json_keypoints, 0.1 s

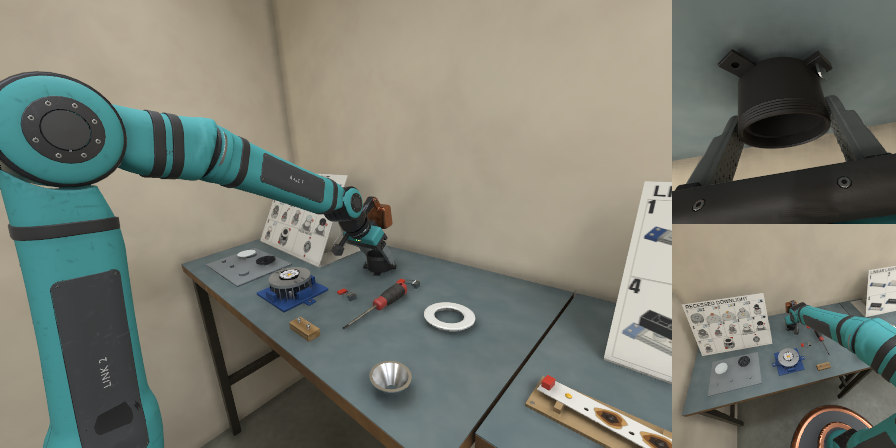R 728 183 39, 55 9 -83, -16 99 0, 71. Camera 175 -485 399, 51 81 -28, 83 -55 -11
{"arm": {"points": [662.3, 171.8, 138.8, 735.8, 137.7, 39.3, 721.1, 227.5, 39.3]}}

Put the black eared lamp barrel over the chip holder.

{"arm": {"points": [639.1, 171.3, 159.7, 714.7, 147.4, 60.1, 692.9, 229.5, 60.0]}}
